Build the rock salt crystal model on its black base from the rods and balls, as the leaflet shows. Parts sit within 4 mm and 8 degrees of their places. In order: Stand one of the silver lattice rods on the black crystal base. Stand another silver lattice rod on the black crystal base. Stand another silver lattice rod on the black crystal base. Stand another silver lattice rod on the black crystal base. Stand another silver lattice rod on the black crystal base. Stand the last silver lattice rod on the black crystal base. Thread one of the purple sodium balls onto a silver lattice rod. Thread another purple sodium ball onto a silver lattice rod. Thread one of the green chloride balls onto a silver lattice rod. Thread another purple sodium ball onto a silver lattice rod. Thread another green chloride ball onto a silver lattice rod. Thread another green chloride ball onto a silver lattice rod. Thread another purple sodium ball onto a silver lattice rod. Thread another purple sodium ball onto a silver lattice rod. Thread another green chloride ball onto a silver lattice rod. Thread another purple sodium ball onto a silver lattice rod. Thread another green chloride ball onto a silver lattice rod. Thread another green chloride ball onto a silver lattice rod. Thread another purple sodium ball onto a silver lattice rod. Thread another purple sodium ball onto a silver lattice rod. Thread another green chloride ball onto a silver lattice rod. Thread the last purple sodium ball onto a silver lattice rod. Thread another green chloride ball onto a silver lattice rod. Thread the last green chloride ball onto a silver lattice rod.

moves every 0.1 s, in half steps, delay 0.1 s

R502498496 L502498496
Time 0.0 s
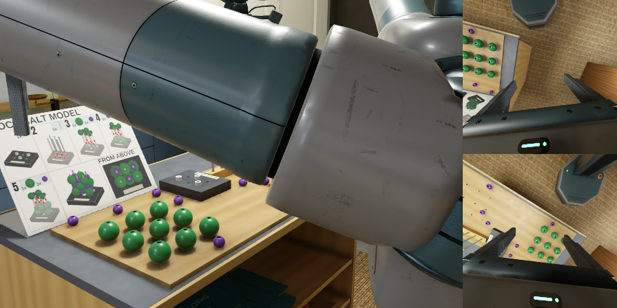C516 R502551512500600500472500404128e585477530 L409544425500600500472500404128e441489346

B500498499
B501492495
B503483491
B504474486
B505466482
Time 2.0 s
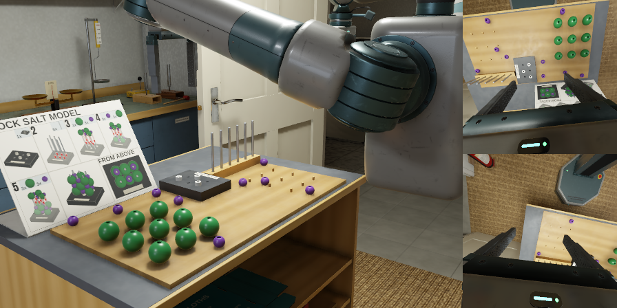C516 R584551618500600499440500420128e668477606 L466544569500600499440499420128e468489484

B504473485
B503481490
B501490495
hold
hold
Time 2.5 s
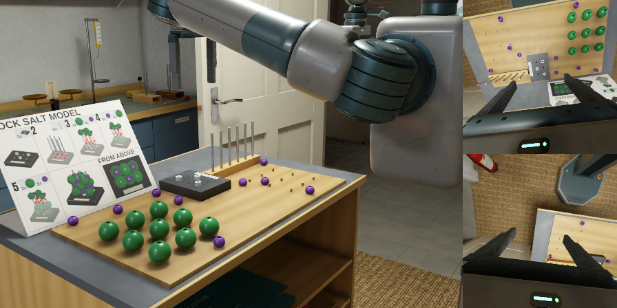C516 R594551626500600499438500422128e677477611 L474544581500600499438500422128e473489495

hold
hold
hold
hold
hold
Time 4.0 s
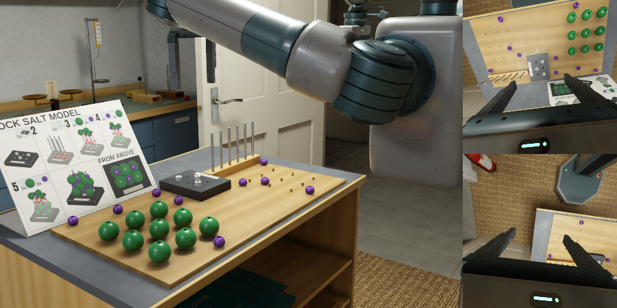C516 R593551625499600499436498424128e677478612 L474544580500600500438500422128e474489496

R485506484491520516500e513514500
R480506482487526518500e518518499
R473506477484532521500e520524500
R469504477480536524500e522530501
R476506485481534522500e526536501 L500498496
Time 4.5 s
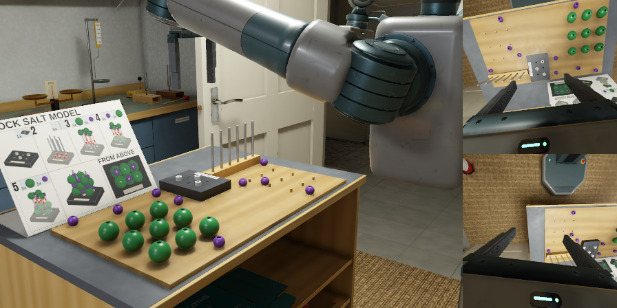C516 R589553622487599492425485436128e681481611 L474544580500600500438500422128e474489496

R490508498485528518500e528542502
R499510506487522514500e530548503
R504512511487520514500e527554503
R501516512487520514500e527558503
R499518513484520515500e522562505
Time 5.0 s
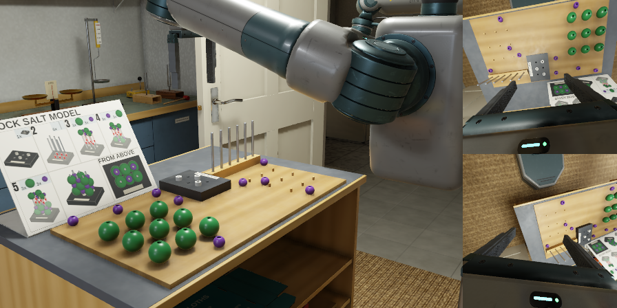C516 R587556623471594484417467456128e689493611 L474544580500600500438500422128e473489496

R493520510484520515500e519566506
R488522508483518514500e513570510
R482526505480518515500e507580514
R475528502480516515500e501582516
R468530498478516514500e496588518
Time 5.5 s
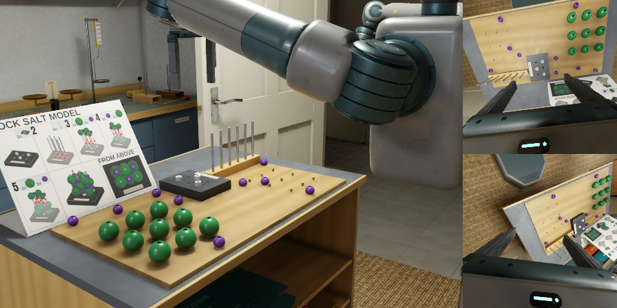C516 R583561626458588477416453473128e692508613 L474544580500600500438500422128e473489496

R459528493478514514500e488588521
R452528489476512513500
R443526485476510513500e468596527
R434526481476508513500e458594529
R425522477477506512500e446582532
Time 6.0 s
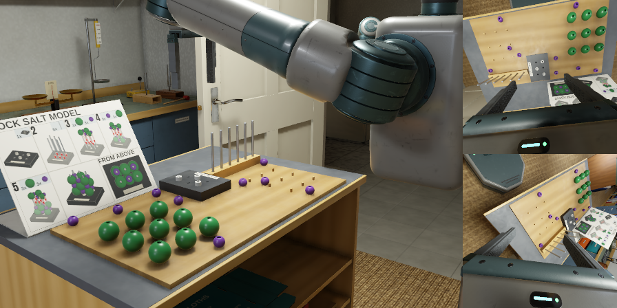C516 R573567624447578466420441489128e688526617 L474544580500600500438500422128e473488496

R417518471478502510500e434580534
R408512465481500509500e424570536
R402510460481498509500e415562536
R400506454482496505500e411548536
R399500452483494503500e405538536
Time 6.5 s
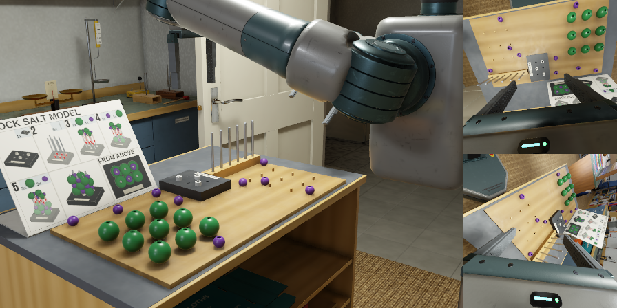C516 R554571618443569455423436499128e673539624 L474544580500600500438500422128e473489496

R399496447487492500500e398526535
R401494446491488500500e393518533
R407494444496486498500e392508530
R411492444502484496500e391496527
R418496449507482494500e388488524
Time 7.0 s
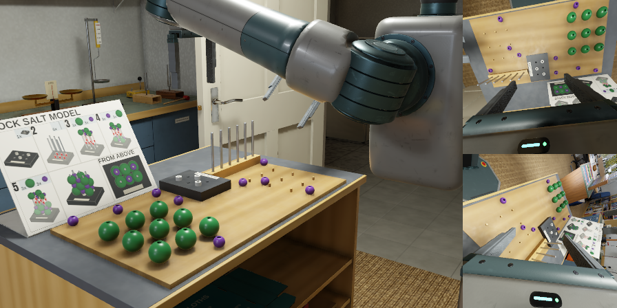C516 R534571607448566446423436496128e651543631 L474544580500600500438500422128e473489496

R430500457516476494500e385478520
R441506466524472491500e391466516
R450506475528470491500e393454513
R455506482531470490500e397450508
R463504490534470489500e402448504
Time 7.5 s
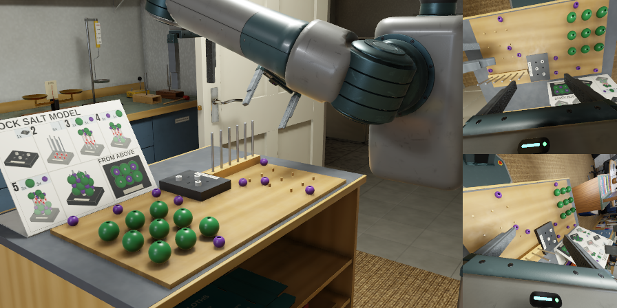C516 R521572601463577448422444472128e629535635 L474544580500600500438500422128e473488496

R468500498536470488500e408440500
R472496505537472486500e409434496
R476490509537474486500e414436491
R479486512536476488500e422436489
R482482516534478487500e430434486
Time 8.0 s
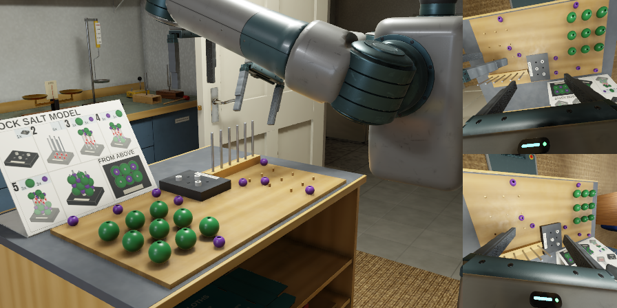C516 R515571602480591464427462444128e612522634 L474544580500600500438500422128e473488496

R485480519534480487500e435436484
R487476523532482488500e440438482
R489474524529484489500e449442481
R492474523527486488500e456444480
R495472522526488490500e456450480
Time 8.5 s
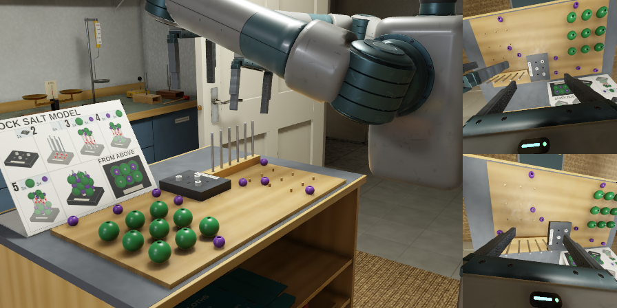C516 R512567607492598483433482428128e601509630 L474544580500600500438500422128e474488496

R495472520524490491500e464456482
R496474518521492492500e468462483
R498478514517494492500e472470485
R499480513513494495500e475474487
R499484508511496496500e481480489
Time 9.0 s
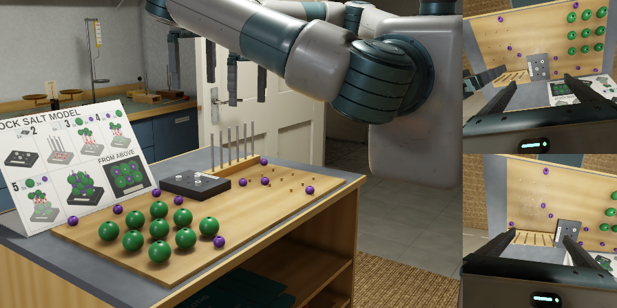C516 R511562611499600496437496423128e596501627 L474544580500600500438500422128e474488496

R499488506508498497500
R500492500
hold
hold
hold
hold
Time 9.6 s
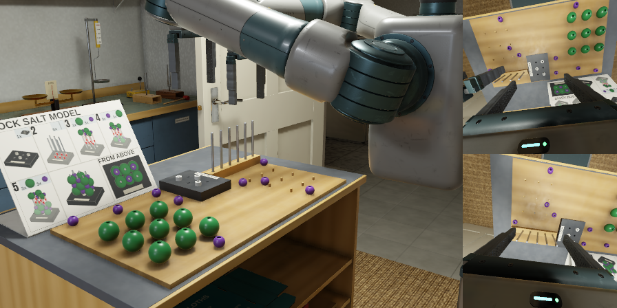C516 R511561612500600500437500422128e595499626 L474544580500600500438500422128e473488496

hold
R501496494
hold
R501496494
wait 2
R489502495500500500460 L502506486500500500460
R476508491500500500460 L507518470500500500460
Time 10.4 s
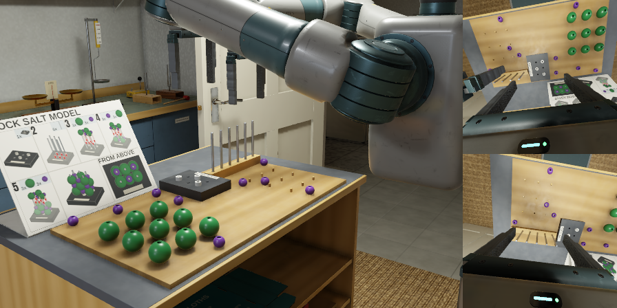C516 R510561612500600500437500422111e594499626 L474544580500600500438500422117e473488495

R450520488500500500460 L510538443502500501460
R429530483502500501460 L514556421502500501460
R408546480502500501460 L519570401501500498467
R402558479502500501480 L521576391
R407574482 L523580387
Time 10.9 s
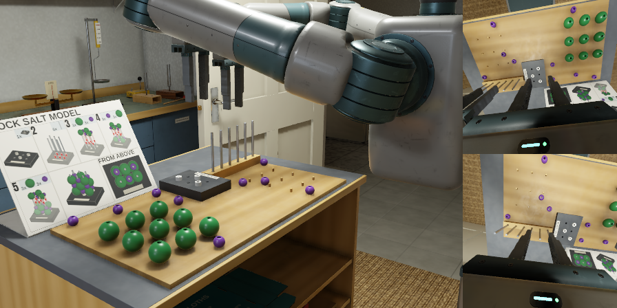C516 R496568609500600500437500422035e580503621 L477556565499600501438500422044e462492480

R419586485 L525582386
R444596488 L525582386
R467598491 L527582387e462538415
R485580495e480542491 L527582387
R495556498 L527582387
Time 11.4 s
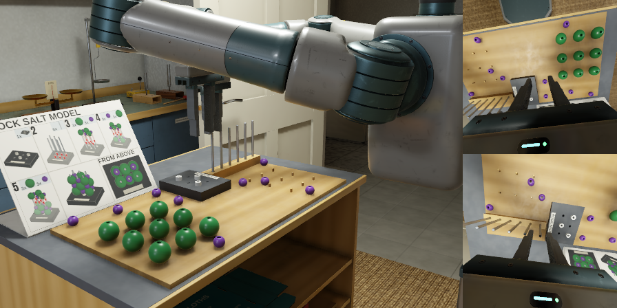C516 R484587607501600500437500422035e568514616 L481573542500600501438500422044e453500461

R500528500 L525582386
R503512499 L525582386
L525582388
L526582389
L526582389
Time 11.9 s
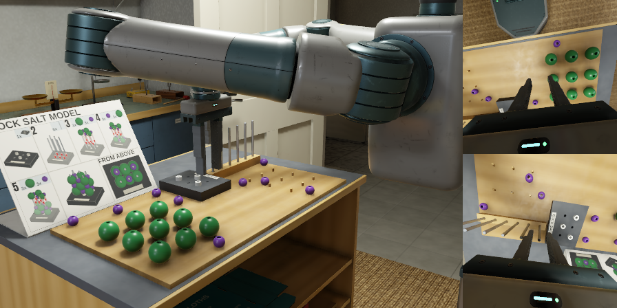C516 R483591607500600500437500422035e568515616 L486591518500600501438500422044e448510443

L526580389e494548422
L525578393
L521572400
L519556421
L515540443
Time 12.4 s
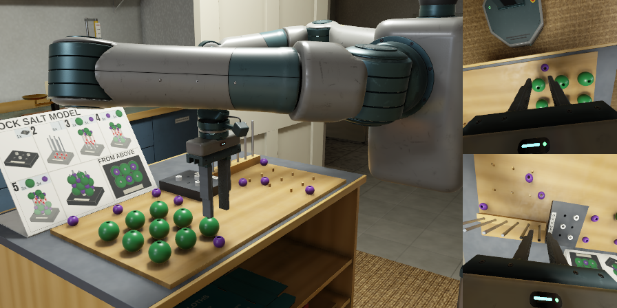C516 R483591607500600500437500422035e568515616 L490607497500600501438501422044e447520427

L510522469
hold
hold
hold
L503498499
R503498499
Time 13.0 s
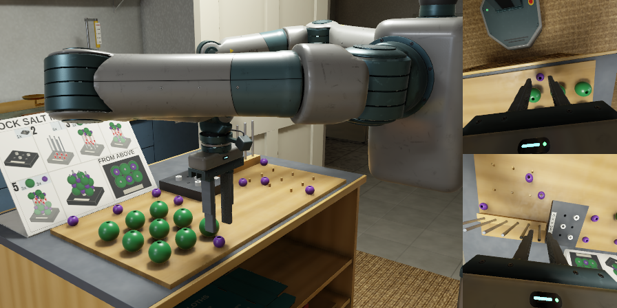C516 R483591607500600500437500422035e568515616 L491610493501600500438500422044e447522424

hold
hold
R504498502 L504496500
R505498504
hold
R504498502
L503498499
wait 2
R503498499500500500464
hold
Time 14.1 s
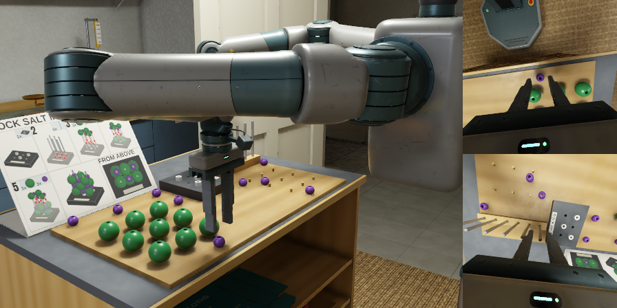C516 R483591608500600500437500422035e568515616 L492610493501600500438500422044e447522424

hold
hold
hold
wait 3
R503492499
R503480499
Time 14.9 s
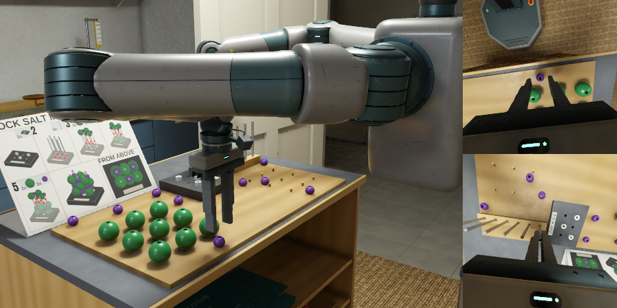C516 R483591608500600500437500422007e568515616 L492610493501600500438500422044e447522424

R503458499
R502434496
R498424479
R490432449
R480452414
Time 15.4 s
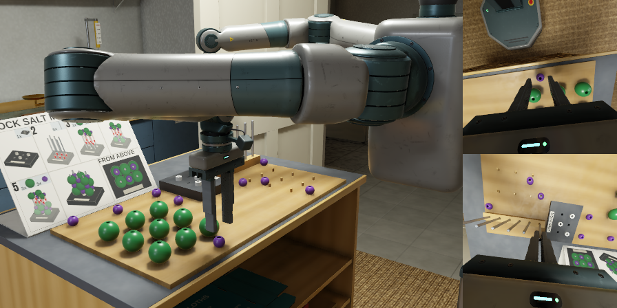C516 R483580605500600500437500422007e568509615 L492610493500600500438500422044e447522424

R471476390
R468494378
R470506378e443494452
R475508392e451502458
R483508417e457500463
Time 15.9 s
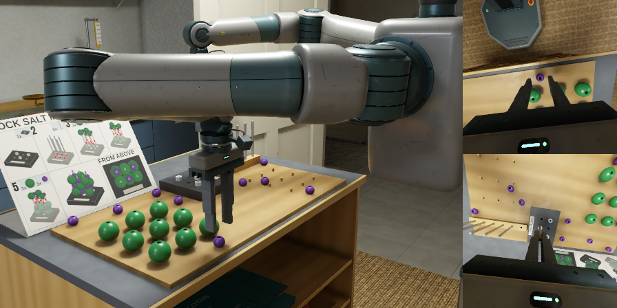C516 R476578581500600501437501422007e558506606 L491610493501600500438500422044e447522424

R489506447
R496502474
hold
hold
R503498499
hold
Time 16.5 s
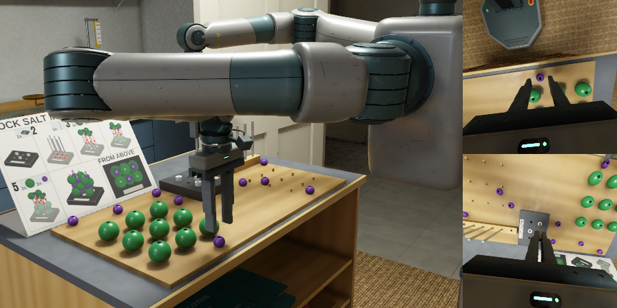C516 R474579574500600500437500422007e555507604 L492610493501600500438500422044e447522424

hold
R502506501
R504514502
R504522502
R504526502
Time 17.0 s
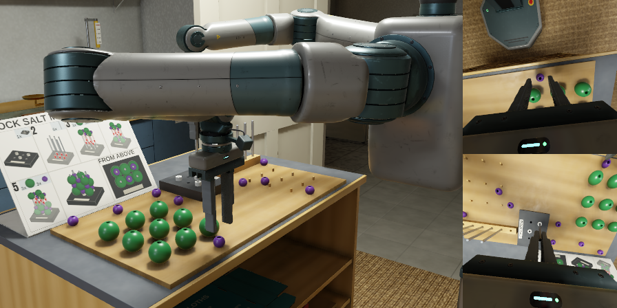C516 R474581574500600500437500422007e554508604 L492610493501600500438500422044e447522424

R502536501
R502544501
R502546501
R504540500
R504526500
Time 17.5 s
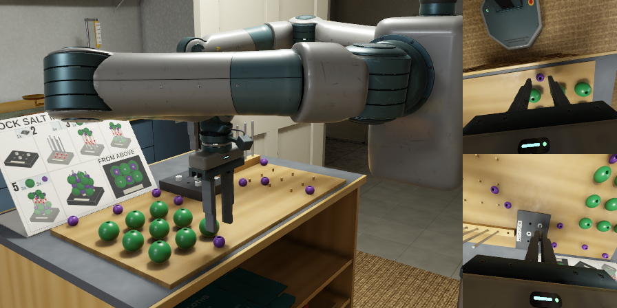C516 R474590575500600500437500422007e554513604 L491610493501600500438500422044e447522424

hold
hold
R503500499500500500519
hold
R502500501
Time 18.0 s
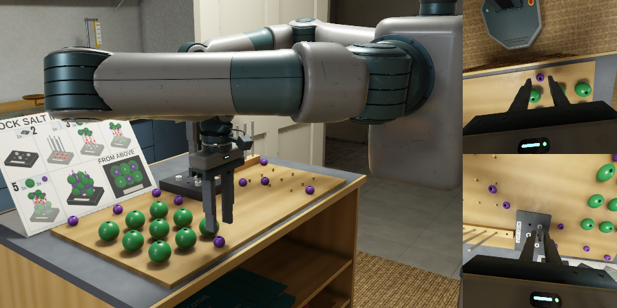C516 R474591574500600500437500422026e554514604 L492610493501600500438500422044e447522424

hold
R504496500
R504484500
R504470502
R505442504
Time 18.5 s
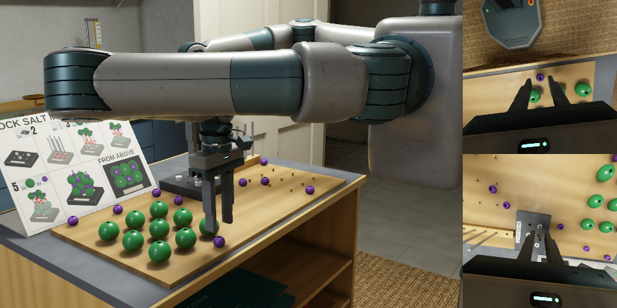C516 R474590575500600500437500422026e554513604 L492610493501600500438500422044e447522424

R506420511
R518416537
R530426569
R542452601
R547474618498500499503
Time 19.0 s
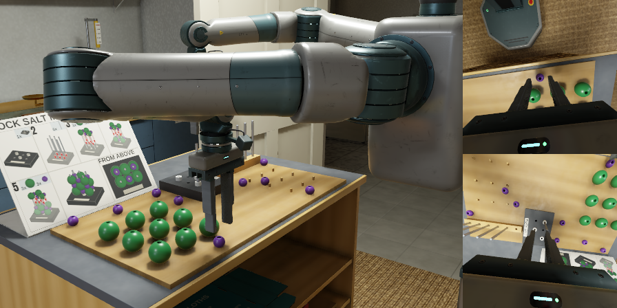C516 R478575584500600500437500422026e560506608 L492610493501600500438501422044e447522424

R551492624
R553502625500500500500e561506545
R550516617
R546532607
R534560579
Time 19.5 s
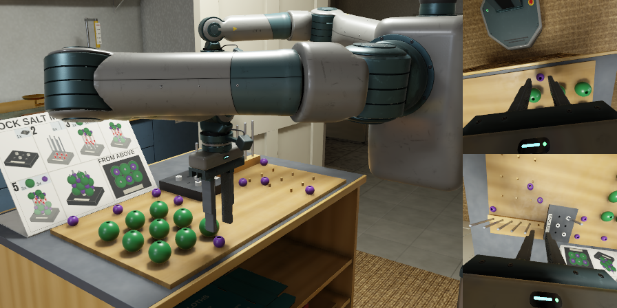C516 R487576609500600500437500422029e573507618 L492610493501600500438500422044e447522424

R521582549
R511582525
R506564507
R504536502
hold
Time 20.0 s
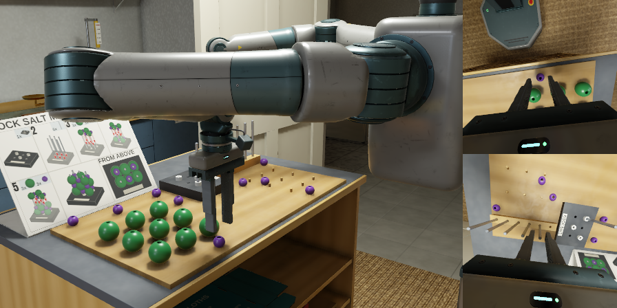C516 R490591616500600500438500422029e575515621 L492610493501600500438500422044e447522424

hold
R503500499
hold
hold
R503498499500500500471
hold
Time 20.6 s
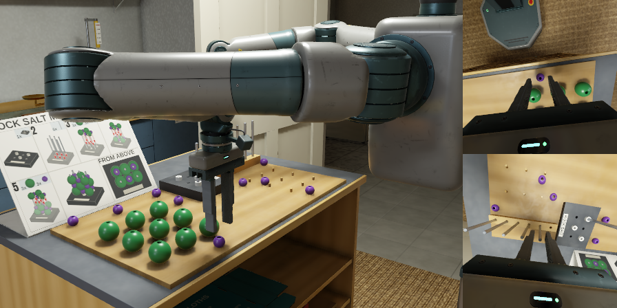C516 R490592616500600500437500422024e575516621 L492610493501600500438500422044e447522424

hold
hold
R503492499
R503480499
R501460498
R501436498
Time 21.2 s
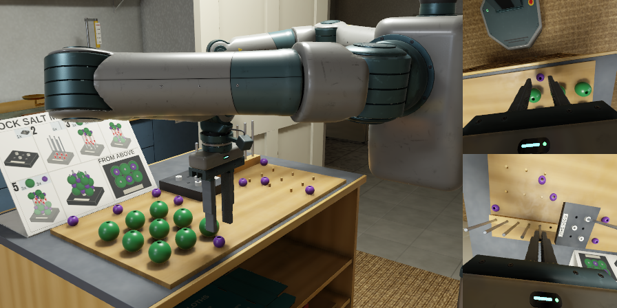C516 R490590616500600500437500422007e575515621 L492610493501600500438500422044e447522424

R490422489
R470426469
R447444447
R428468427
R415490417e407494429
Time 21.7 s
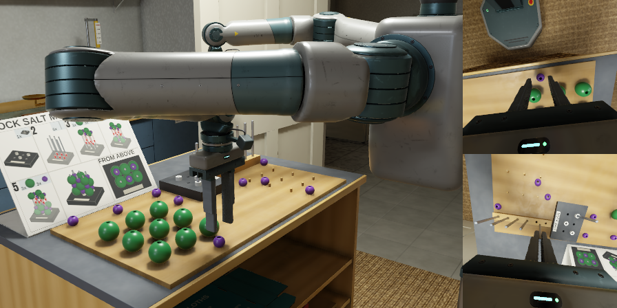C516 R484577611500600500437500422007e568508615 L492610493500600500438500422044e447522424

R409504410
R408508412
R414510415
R428510427
R446508445
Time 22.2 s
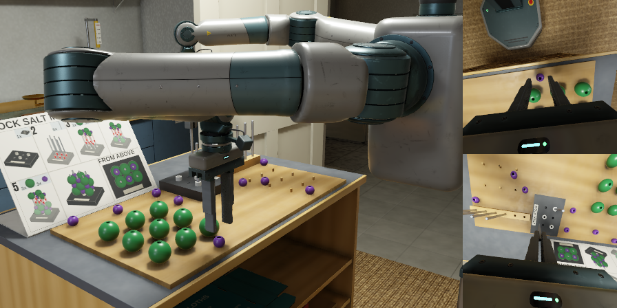C516 R465578593501600500437500422007e549510598 L491610493501600500438500422044e447522424

R467504465
R485500484
hold
R503498499
hold
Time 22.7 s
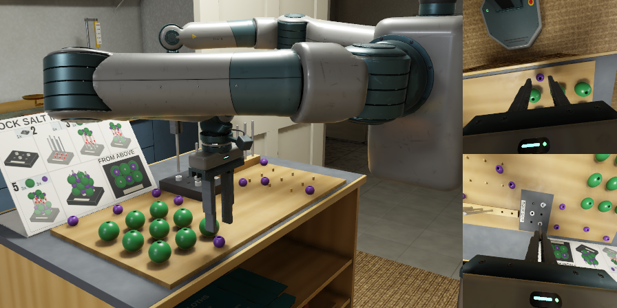C516 R459579587500600500437500422007e544511593 L492610493500600500438500422044e447522424

hold
R503506499
R503514499
R503524499
R504528500
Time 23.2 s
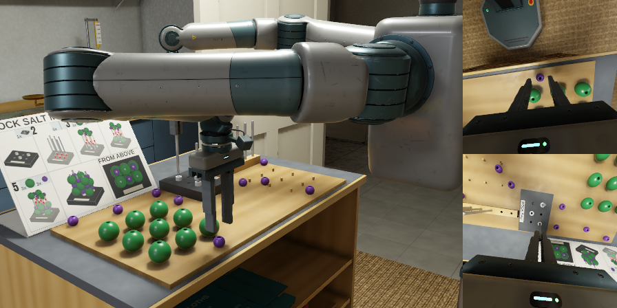C516 R459580587500600500437500422007e544512593 L492610493501600500438500422044e447522424

R504538500
R504544500
R503546499
R503538499
R504524500
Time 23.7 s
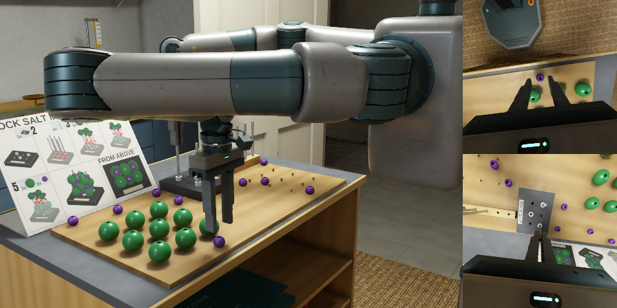C516 R459589587501600500437501422007e544517593 L492610493501600500438500422044e447522424

R504510500
hold
hold
hold
R503500499500500500519
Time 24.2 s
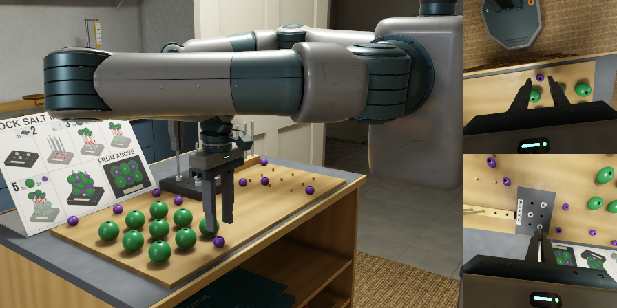C516 R459591587500600500437500422007e544517594 L492610493501600500438500422044e447522424

hold
hold
hold
R504490502
R504478502
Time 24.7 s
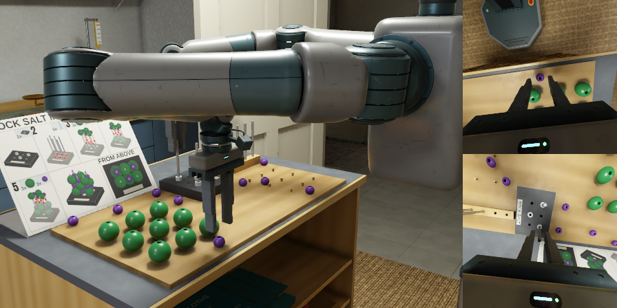C516 R459592587500600500438501422026e544518593 L491610493501600500438500422044e447522424

R505456502
R507430503
R521414516
R544416538
R568430564
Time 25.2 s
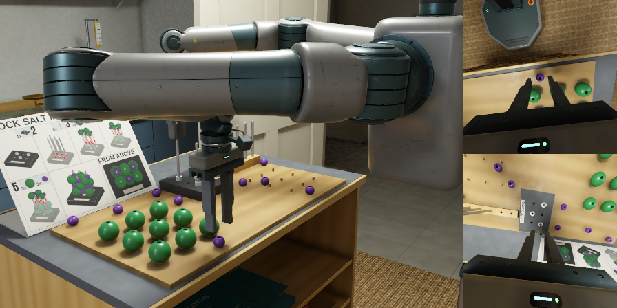C516 R461578589500600501438500422026e547510596 L491610493501600500438501422044e447522424

R586452581
R594468589498500499503
R597482590
R596490592e586494568
R596500592e586500563
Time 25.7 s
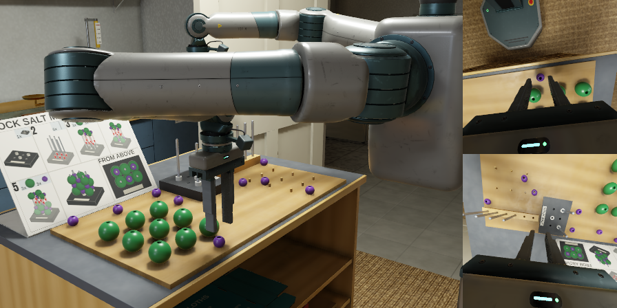C516 R477572605500600500437500422029e561506609 L492610493501600500438500422044e447522424

R592518588e584506556
R586542581e576524550
R571568565
R548588544
R527588523
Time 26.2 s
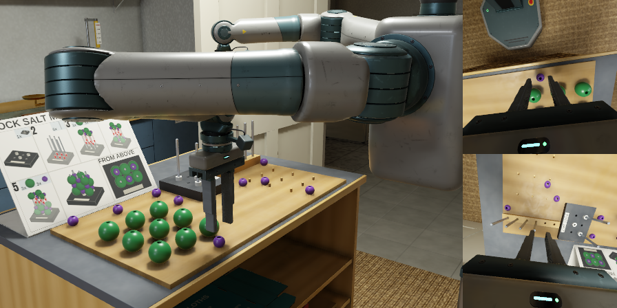C516 R495581623500600500438500422029e581510623 L492610493500600500438500422044e447522424

R512572508
R504546500
hold
hold
R503500499
